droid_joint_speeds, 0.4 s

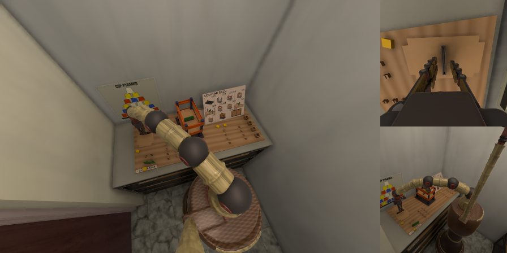R joints -32 69 16 43 0 52 -53, 702 426 65, 0 0 -100, 100 -9 0, 36. Torso joints 397. Base. Camera 48 180 1053, 51 -14 -85, -26 -96 1

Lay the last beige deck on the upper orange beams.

[0.00, 0.12, -0.02, -0.08, 0.00, -0.02, 0.00, 1.00, 0.000, 0.000, 0.000, 0.000]
